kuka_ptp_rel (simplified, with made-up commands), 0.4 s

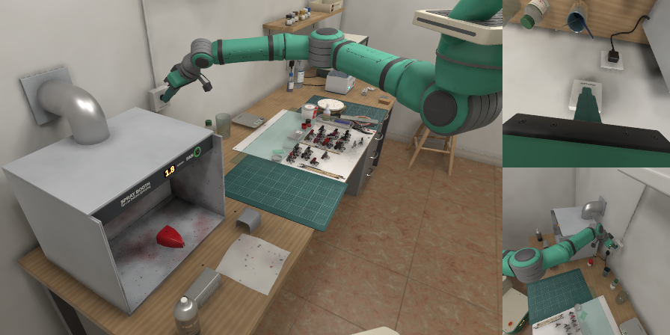R joints -11 93 -97 66 -114 49 -135, 740 624 290, 50 49 -71, -70 71 0, 0. Camera -476 597 770, 80 -20 -56, -24 -97 1

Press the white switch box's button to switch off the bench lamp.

PTP_REL {A1 0.30, A2 0.17, A3 -0.04, A4 0.66, A5 0.17, A6 0.39, A7 0.25}
